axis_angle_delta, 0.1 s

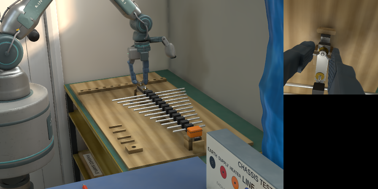R 575 121 96, 0 0 -100, 100 -2 0, 30. Base. Camera 177 -1748 707, 19 92 -33, 97 -22 -5

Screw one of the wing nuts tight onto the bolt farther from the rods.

position: -0.2 -0.7 0.0; rotation: 0.00 0.00 -1.00 28.5; gripper: 2.1
base: 0.0 0.0 0.0
